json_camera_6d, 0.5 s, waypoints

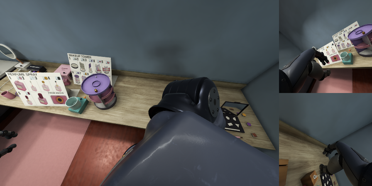R 426 -24 683, 48 47 74, 63 -77 8, 36, tips 15 21 124, 24 72 126, 7 72 126, -10 40 66, -21 39 60. L -486 183 351, -16 20 97, 34 93 -14, 22, tips 15 -29 124, 24 -65 125, 6 -65 125, -10 -41 66, -21 -39 60. Base. Head -52 55. Camera 753, 0 -58 -82
{"right": {"position": [0.426, -0.024, 0.683], "rotation": [-0.608, -0.429, 0.668, 0.631, -0.772, 0.078], "gripper": 0.036, "thumb": [0.015, 0.021, 0.124], "index": [0.024, 0.072, 0.126], "middle": [0.007, 0.072, 0.126], "ring": [-0.010, 0.040, 0.066], "little": [-0.021, 0.039, 0.060]}, "left": {"position": [-0.486, 0.183, 0.351], "rotation": [0.928, -0.303, 0.216, 0.336, 0.932, -0.137], "gripper": 0.022, "thumb": [0.015, -0.029, 0.124], "index": [0.024, -0.065, 0.125], "middle": [0.006, -0.065, 0.125], "ring": [-0.010, -0.041, 0.066], "little": [-0.021, -0.039, 0.060]}, "base": [0.000, 0.000, 0.000], "head": [-0.908, 0.956]}

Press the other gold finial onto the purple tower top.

{"right": {"position": [0.501, 0.101, 0.624], "rotation": [-0.122, -0.636, 0.762, 0.930, -0.342, -0.137], "gripper": 0.036, "thumb": [0.015, 0.021, 0.124], "index": [0.024, 0.073, 0.125], "middle": [0.007, 0.072, 0.126], "ring": [-0.010, 0.041, 0.065], "little": [-0.021, 0.039, 0.060]}, "left": {"position": [-0.486, 0.183, 0.351], "rotation": [0.928, -0.303, 0.217, 0.336, 0.932, -0.136], "gripper": 0.022, "thumb": [0.015, -0.028, 0.124], "index": [0.024, -0.065, 0.125], "middle": [0.006, -0.065, 0.125], "ring": [-0.010, -0.041, 0.066], "little": [-0.021, -0.039, 0.059]}, "base": [0.000, 0.000, 0.000], "head": [-0.907, 0.956]}
